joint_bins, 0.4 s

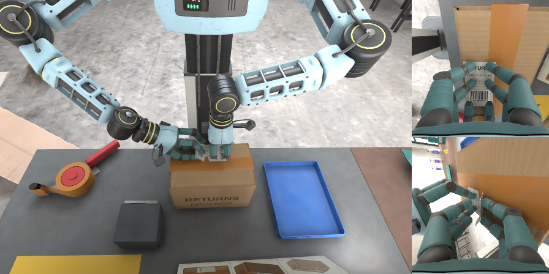R joints 70 52 -111 104 -38 25 -93, 384 -42 180, -2 83 -56, 2 -56 -83, 14, tips 18 -21 130, 19 10 132, -19 6 131, -19 -23 131. L joints 74 22 -100 102 -109 78 85, 383 24 175, 0 0 -100, 100 3 0, 16, tips 18 16 131, 19 -16 131, -19 -15 131, -19 16 131. Torso joints 841. Base. Camera 769 -23 739, -61 1 -79, 1 100 1

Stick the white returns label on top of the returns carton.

127 138 131 130 129 135 123 32 128 128 128 128 130 128 128 128 128 128 128 128 128 128 128 128 128 128 128 35 128 128 128 128 128 128 128 127 128 128 128 128 128 128 128 128
